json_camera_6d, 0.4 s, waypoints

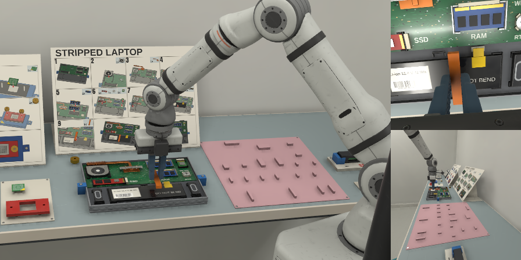R -99 112 1653, -8 89 45, 96 -5 27, 13. Base. Camera 923, 8 -89 -46
{"arm": {"position": [-0.099, 0.112, 1.653], "rotation": [-0.259, -0.459, 0.850, 0.962, -0.049, 0.267], "gripper": 0.013}, "base": [0.000, 0.000, 0.000]}

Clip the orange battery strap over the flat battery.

{"arm": {"position": [-0.121, 0.130, 1.645], "rotation": [-0.259, -0.458, 0.850, 0.962, -0.045, 0.269], "gripper": 0.000}, "base": [0.000, 0.000, 0.000]}
